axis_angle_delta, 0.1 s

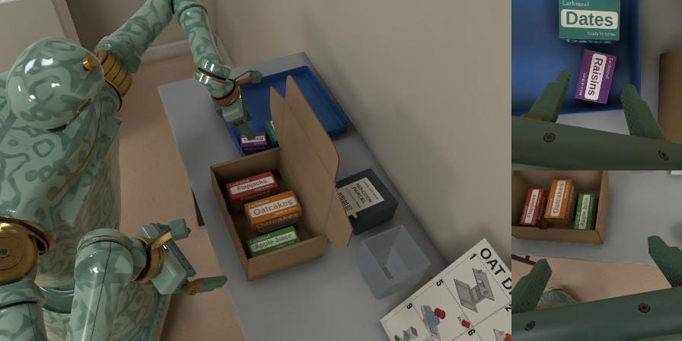R 444 -161 244, 49 50 -72, 72 -70 0, 110. L 448 322 78, 39 12 -91, 28 -96 0, 59. Base. Camera 604 -543 1005, -10 61 -79, 99 16 0

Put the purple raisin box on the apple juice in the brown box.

right position: 0.0 0.0 0.0
left position: -0.1 0.0 -2.5; rotation: -0.77 -0.30 -0.56 0.1
base: 0.0 0.0 0.0
